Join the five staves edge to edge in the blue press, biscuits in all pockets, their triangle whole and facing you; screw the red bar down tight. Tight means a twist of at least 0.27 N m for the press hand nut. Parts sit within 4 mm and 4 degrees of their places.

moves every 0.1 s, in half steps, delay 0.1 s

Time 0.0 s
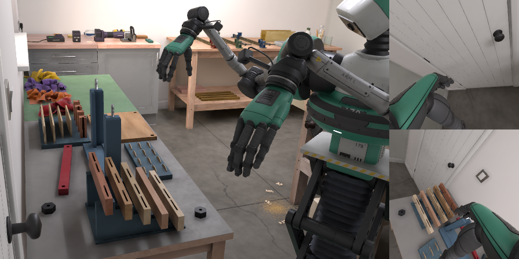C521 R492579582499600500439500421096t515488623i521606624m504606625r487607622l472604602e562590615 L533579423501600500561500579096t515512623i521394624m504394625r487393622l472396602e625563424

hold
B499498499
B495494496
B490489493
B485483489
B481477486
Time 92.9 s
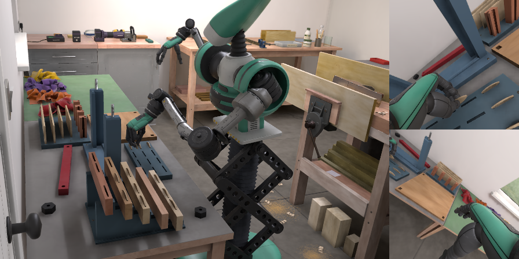C521 R475608769499600501407500464096t515488623i521606624m504606625r487607622l472604602e540626757 L452662625500600500593500538000t515459623i522447626m506447625r490460559l479460554e518634563

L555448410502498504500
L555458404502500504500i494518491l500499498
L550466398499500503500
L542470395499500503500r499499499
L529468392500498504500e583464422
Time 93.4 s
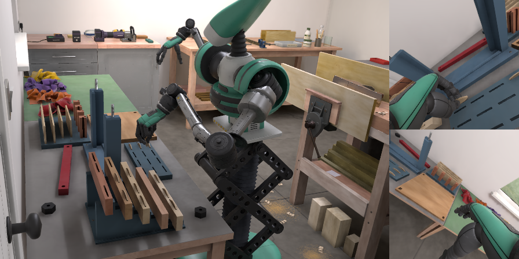C521 R475608769499600501407500464096t515488623i521606624m504606625r487607622l472604602e540626757 L466650600496600501592503538000t515454622i524451624m507450624r490459557l478459551e535629540

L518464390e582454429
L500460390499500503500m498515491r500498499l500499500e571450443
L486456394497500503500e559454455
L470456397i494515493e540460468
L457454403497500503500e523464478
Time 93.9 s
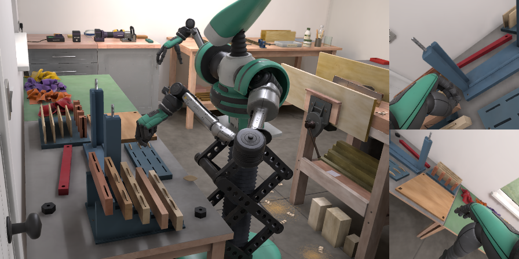C521 R475608769499600501407500464096t515488623i521606624m504606625r487607622l472604602e540626757 L466642576493600500592506539000t515452621i525451624m506450623r490457556l478458551e550620528

L446456406
L438462410496500502500t504475486i495514493m499513492r500500499l500500499
L431472413496498502500t502483491i497510496m499509496r500499498l500499498
L430486420495500503500t501491495i498505498m499505498
L437512436t500499499i499501500m500501500r500499498l500499498
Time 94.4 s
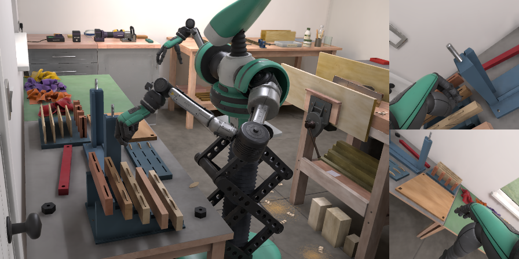C521 R475608769499600501407500464096t515488623i521606624m504606625r487607622l472604602e540626757 L451633553492600498592508539000t515452621i525451625m505451624r490456554l478457549e550613525

L452536454t499506501i500498501m501498501r499499499l500500499
L473546475r500501502l501501502
L490542492m500498501r500502504l501502504
L498526501r500502505l501502505
Lr500501504
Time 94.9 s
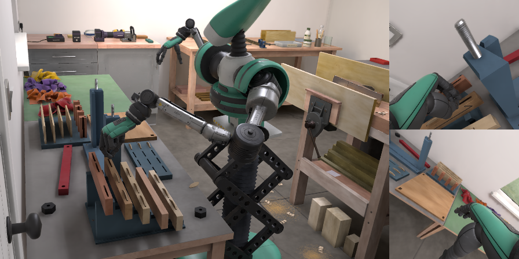C521 R475608769499600501407500464096t515488623i521606624m504606625r487607622l472604602e540626757 L442641545491600497592509538000t515457622i525449626m505449625r490458557l478459551e547615527

Lt500495499i499504499m500503499l501501503
Lt502481491i497510495m499510494l501500501
Lt504469483i495516491m499516490r500500499l500500499
Rm500499500 Lt503479489i496510495m501510494r500499497l500499498
Ri498500500m500485500r500492501l500499501 Lt501491496i499506498m501505498l500499498
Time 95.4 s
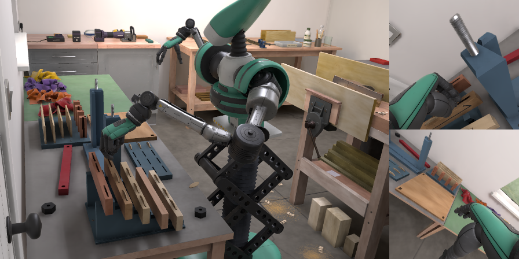C521 R475608769499600501407500464096t515488623i521606624m504606625r487607622l472604602e540626757 L442641545491600497592509538000t514450620i522451625m505451623r490458559l478459554e547616527

Ri496500500m500453485r500462496l502480507 Lt500500499i502503499m500501500r500499497l500499498
Ri495500500m501445465r502438471l505448498 Lt499509502i501497501m502497502l500499498
Rm502460454r502448450l507438471 Lt498508502
Ri498500500m502484465r503476452l505461452 Li500498501r500500501l501501501
Rr501496474l502488463 Lr500501503l501501503
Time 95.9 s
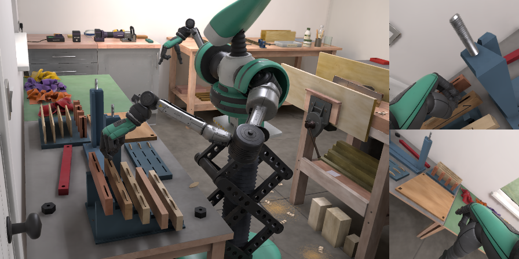C521 R475608769499600501407500464072t515488623i516604624m505546584r490541582l478542588e540626757 L442641545491600497592509538000t515454620i525449626m505450624r490457556l478458551e547616527

Rl500501483 Lr500501503l501501503
Rr500500498 Li500501500r500501503
R500508500r500500499 L503496492l500501501
R500524500e530502493 L509488481t498504501m499498501
R500552500e560504483 L518476458i499501499l500500501
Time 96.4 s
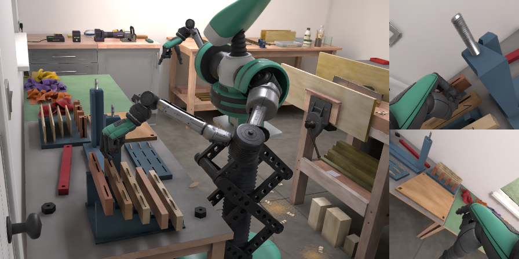C521 R475609769499600501407500464072t515488623i515606624m506544574r490540566l478539560e541626757 L443641544491600497592509538000t514457621i525448626m505448625r490459560l479460554e548616527

R502580499e588498475 L527464435t499496498i498504498m500503499
R504594498e583504466 L534456416t502481491i497510495m500510494
R504596500e559518462 L538452405t504469483i495515492m499516490r500500499l500500499
R498586492t500505501i500495501e532528463 L539448403t500511503i500497502m501499501r500501506l501501505
R493570475497498499500t500511502i500490502e519528469 L538448401t499510504
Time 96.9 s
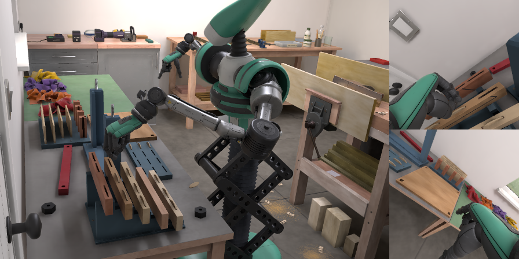C521 R476629769500600501407500463072t515488623i515605624m506544574r490540566l478539560e557627751 L450631526491600497592509538000t514452620i523453624m506450625r490459560l478460554e556610523

R486554447497494497500t500512501i500488501 L538448401498498501500t498508503i502497502m498498502
R481544421495492494500t500511499i500487495 L540448400t499504501l500500501
R476538401494490492500t500510494i500490493 L541450402t500501500m500499500
R474534391491488491500t500505496 L541448402i499500500m501501499
R475532388492486493500t500503496i500500499 L538450405t501501501
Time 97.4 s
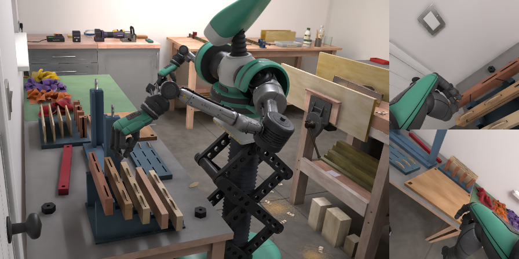C521 R471642752505600497409503458043t515506621i516585620m506544574r490540566l478539560e560633745 L460618501491600496592510539000t513462623i525449626m505448626r490460566l479461560e565602520

R475530388492486493500t500507501i500492498m500500499r500500499l500500498 L536452411e503478497
R475528388492488493500t499501498i500500499m500499500r500500499l500500499 L528462427t502497499i499504498m500504498r500500499e497482497
R475526388492488493500t498500497m500499500r500501500 L520472449t503482492i497511495m499511494r500500497l500500498
R474526386494486492500t500498497r500500501 L511486471t505469485i495516492m499516490
R475526388494484492500 Lt504472485m499514491r500500497l501500497
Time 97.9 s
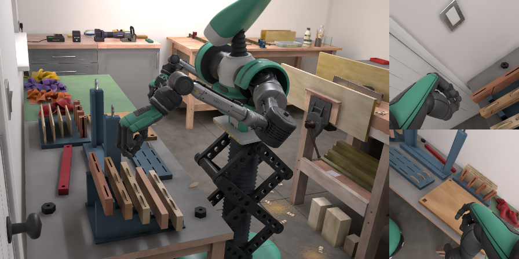C521 R465650723512599492415506448039t514509618i515585618m506543574r490540566l478539559e555635746 L467609483491600497592510539000t514458622i523453624m505453624r490460564l479461558e565598519

R477528387493484494500m500501500 L501498497t503482492i497509496m500509495r500500497l501499497
R479530388493484494500t500499500e444496522 Lt501492496i498505498m499505498
R480530386496484495500 Lt500500499i499501500m499500500r500500497l500500498
R483532387496484495500 Lt500506501i500498501m499498501l500500498
R489532386497484497500 Lt500505501r499500497l500500498
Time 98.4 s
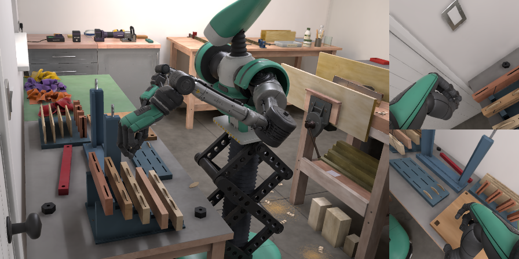C521 R460658692521597490425509435041t515508617i515585618m506544574r490540566l478539559e537634752 L467608482491600496592510539000t515458621i524451625m505452624r491460560l479460554e565598519

R496532387496484500500 Lr499499499l500499499
R506530385496484500500 Lt500496499i499503499m500502499
R515530385496486502500 Lt502481492i497510495m500509494r500499501l500500501
R524528385498488501500 Lt504469484i495516491m499515490r500499500l501500500
R534524387499488503500e441534459 Lt504474486i495513493m500512492r500499498l500499498
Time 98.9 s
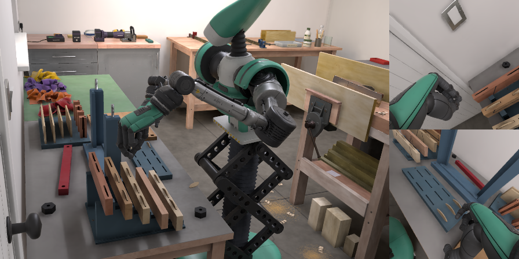C521 R462665667523597491434509426041t515508617i515585618m506544574r490540566l478539559e521634752 L467608482491600496592510539000t515456620i524453624m504454623r490459559l478459554e565598519

R541518388497490503500 Lt502485493i497509496m501507496
R548514390497492503500 Lt500494497i499506498m498503499r500499497
R553512392497494503500 Lt499502500i500502500m498499501l500499498
R559510393498496505500 Lt498509502i500498501m499496503r500499498
R561508394 Lr500499500l501500500
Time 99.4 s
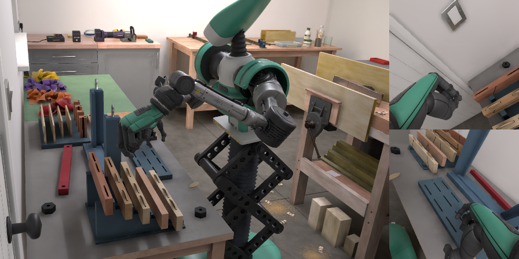C521 R473670639521597492439507421041t515508617i515585618m506544574r490540566l478539559e510645739 L467608482491600496592510539000t515455620i525450626m504454624r490458556l478458551e565598519

R564506395497498503500 Lr500500502l501501502
R565506397497498503500 Lt500496499i499503499m500502499r500501504l501502503
R567506401498498505500 Lt502480492i497511495m500509494
R568504400 Lt505469484i495517491m499515489r500500501
R569504402499498503500 Lt504475486i495513493m500513491r500499498l500499498
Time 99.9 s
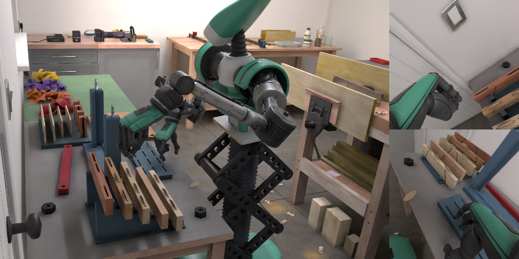C521 R489672614518598492440504420041t515508617i515585618m506544574r490540566l478539559e509656716 L467609482491600496592510539000t514455620i524453624m503453624r490458559l479460553e565598519

R569502402497500503500 Lt502486493i498508496m501508495
R569502402 Lt500494497i500506498m498504498r499499498
R569500406497500503500 Lt498502500i500501500m498499501r499499498l500499498
R565500412498500505500 Lt498509502i500497501m499496502r500499498
R552504432 Lt498509502r500501500l500500501
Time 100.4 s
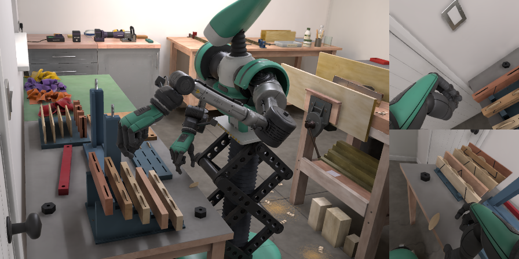C521 R505672589515598491440501420041t515508617i515585618m506544574r490540566l478539559e514661693 L467609482491600496592510539000t515455620i525451625m504453624r490457556l478458550e565598519

R533510458 Li500498501r500501502l501501503
R516512482 Li500500501r500501503
Lt501487496i497507497m500506497r500501503l501501503
R502502499 Lt504473488i495514493m499513492l500501501
Lt505469484i495515492m499516490r500500499l500500499
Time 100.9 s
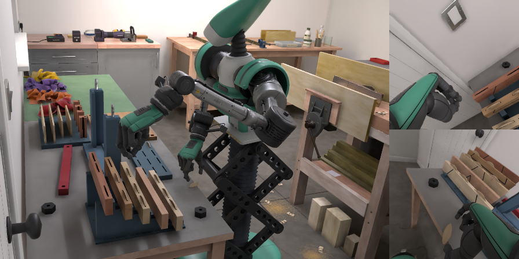C521 R512674581514599490440500420041t515508617i515585618m506544574r490540566l478539559e517661684 L467609482491600496592510539000t513458620i523454624m505451624r490458559l479459554e565598519

Lt504479489i497508495m497511493r500499497l500499498
R500502500 Lt502488494i499504498m496507496l500499498
R498510501 Lt501497498i499500500m496503499r500499498l500499498
R496522500498498501500 Lt500506501i500496502m497499501r500499498l500499498
R497532499 Lt500508502i500496502m501497502
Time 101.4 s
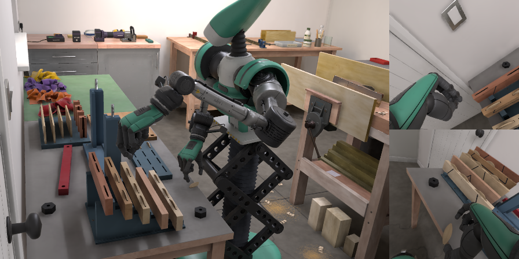C521 R511676581514598490440500420041t515508617i515585618m506544574r490540566l478539559e517661684 L467609482491600496592510539000t514456619i525453625m504451625r490457556l478458551e565598519

R501534497 Lm501498501r500500501l501501501
R503526497 Lt501497500i499502499m500502499r500501504l501502503
R501516497 Lt503481493i497509496m499510494l501501503
Lt505469484i495514492m499516489r500501501
Lt504474486i496511494m500512492r499499498l500499499
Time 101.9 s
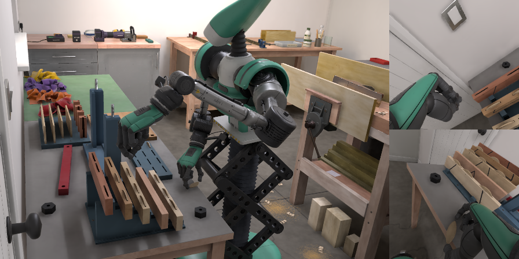C521 R511682580514598489441499419041t515508617i515585618m506544574r490540566l478539559e518661686 L467609482491600496592510539000t514457620i524455624m503454623r490458559l479459553e565598519

Lt503485492i498507496m501506496l500499498
Ri499500500 Lt501494496i502506497m498503498r500499498
Lt500502500i503502500m499499501r500499498l500499498
R500502500t500502500i499498500r500500499 Lt499510503i501496502m502495503r500499498
R500504500t500505500i500494500m500500498r500500498l501500499 Lr500501500l501500500
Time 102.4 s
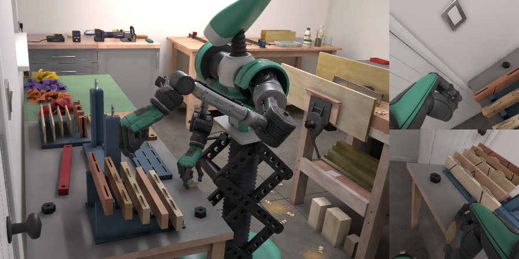C521 R511682580514598489441499419041t515508617i515585618m506544574r490540566l478539559e518661687 L467609482491600496592510539000t515456619i525451625m504453624r490456556l478458550e565598519

R500506500t500505500m500500497r500500497l501501497 Lt499507502r500501502l501501502
R501508502t501504500m500500497r500500497 Lt500496499i499503499m500503499r500502504l501502504
R503508501t500502500m500500497r500500497l500500497 Lt503480492i496511495m499510494
R503510501m500500497r500500497l500500498 Lt505468484i494517491m499516489r500500501l500500501
Rt500501499i501496499m500500497r500500497l500500498 Lt504475487i496512493m500512491r500499498l500499498
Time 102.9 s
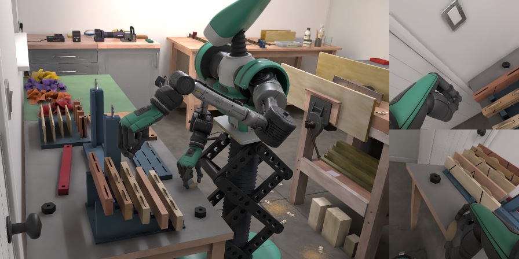C521 R511682580513598488441498419034t515514617i515582617m506544570r490540562l479540556e518661687 L467609482491600496592510539000t515455619i524453624m503454623r490458559l479460554e565598519

R503510503m500500497r500500497l500501498 Lt502487493i498508496m501506496
R503510503m500500497r500501498 Lt501495497i503508497m499503499r500499497l500499498
Rt500501499m500500497r500501498l500501498 Lt500503500i506505499m500499501l500499498
Ri500496500 Lt499511503i501498501m502495503r500499498
Rt500501499r499501499 Lr499500500l501500500
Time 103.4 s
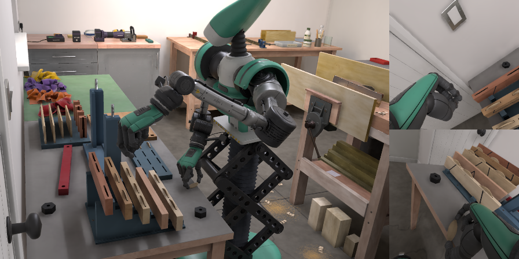C521 R511683580513598488441498419034t515514616i515582616m506544565r490541558l478541553e518661687 L467609482491600496592510539000t516455619i525451625m504454623r490457556l478458551e565598519

Ri500496499 Lr500501502l501501502
Rt500501499r500501499 Lt499498499i499503499m500502499r500502504l501502503
R501504502 Lt502481493i496510496m499510495r500501503l501501503
R497500499t500502499 Lt504469485i494516492m499515490r500500501l500500501
R492498497i500497499 Lt504475488m500512492r500499498l500499498
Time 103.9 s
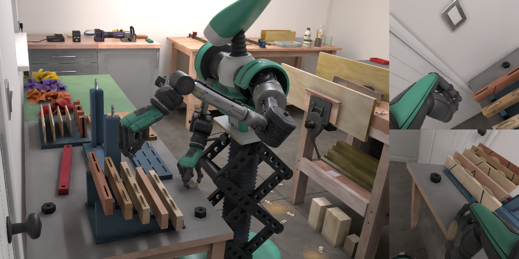C521 R511683580513598489441499419033t515514615i515580615m506544565r490542557l478541552e518661687 L467609482491600496592510539000t514456619i524452625m503454623r490458559l479459553e565598519

R487498495t500502499 Lt502487494i498509496m502506496
R486498493 Lt500496497i499505498m499503498r500499497
R486498493t500501499 Lt498503500i499500500m498499501l500499498
R486496493 Lt497510502i499497501m499496502r500499498
R484496494i501499499 Lr499500500l500500501
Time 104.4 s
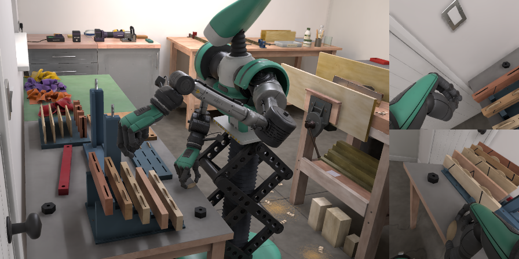C521 R508683579514598489441499419031t516515614i515578614m506544565r490542557l478541552e517661685 L467608482491600496592510539000t516455619i525451625m505454623r490457556l478458550e565598519

R481494493t500501499 Lt498508502m500496502r500501502l501501502
R479492492t500498496i500503497m500500510r500498509l501498508 Lt498502501i499501500m500499501r500501504l501502503
R486492493t500497499i499504500 Lt501485495i497508497m499507496r500501503l501501503
Rt500501499i500499500m500500505r500499505l500499504 Lt504471487i495515493m499514491l500500501
Rt501501496i501499495m500500502r500500502l500500502 Lt504471485i495515492m499515490r500499499l500499499
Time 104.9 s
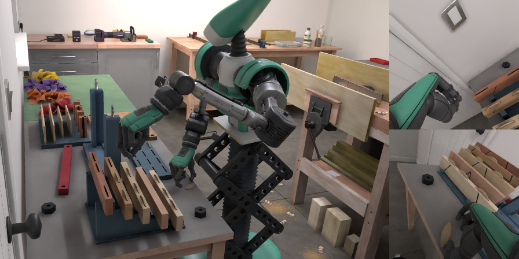C521 R504681577514598489441499419033t515514611i515580612m506544574r490540565l479539559e515660683 L467609482491600496592510539000t514457620i524453624m504452624r490458559l479459554e565598519

Rt500501499i500499499m499500500l500501500 Lt502482491i496508496m499510494r500499497l500499498
Rt500502499i500498499m500500497r500501498l500501498 Lt500491496i498503499m498506497l500499498
R501500502501500502500t499498500i499502500m500500501r500501500l500500501 Lt499499499i500501500m497501500r500499498l500499498
R504498500503498505500t500498499r500500501l500499501 Lt498507501i501497501m497497501r500499498l500499498
R509496500505496511500t500494504i500506504m500500502l500500501 Lt499508502m500497502r500500499l500500499
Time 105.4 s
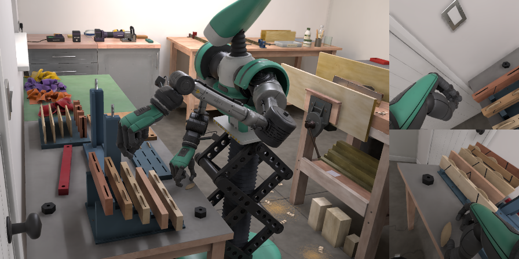C521 R504681577513599490441499419030t515516609i516578610m506543573r490541565l479539559e515660683 L467609482491600496592510539000t515456619i525452625m505452624r490457556l478458551e565598519

R517496499509496515500i500504505 Lm500498501r500501502l501501502
R520496500511494519500t500497504i500503504 Lt500502501i499500500m500501500r500501503l501502503
R518496501509494515500t500498503i500501503e489494485 Lt502485495i497508497m500508495r500501504l501501503
R512498501506496513500e482494491 Lt504471487i495515493m499514491r500501501
Lt504471485i495515492m499514490r500500499l500499499
